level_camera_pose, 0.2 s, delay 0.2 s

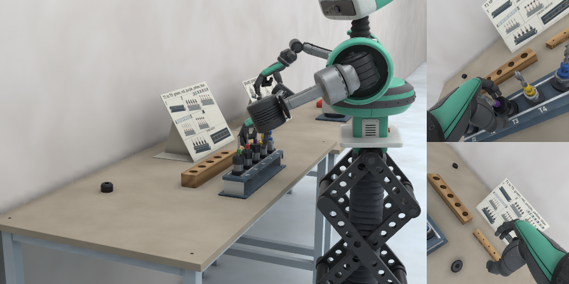R 226 412 2464, 0 100 -1, -99 0 11, 58, tips 15 10 124, 24 83 125, 6 83 125, -10 40 66, -22 40 59. L 150 541 2129, 2 100 0, 94 -2 -34, 47, tips 15 -16 125, 24 -78 125, 6 -78 125, -10 -40 66, -21 -39 59. Base. Camera 1473, 0 24 97, 100 0 0
R556603866500600499401500511058t500500500i500500500m500500500r500500500l500500500 L537635782502600500594498466047t500500500i500500500m500500500r500500500l500500500 B500500500

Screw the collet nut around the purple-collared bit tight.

L538635782502600500591499542048
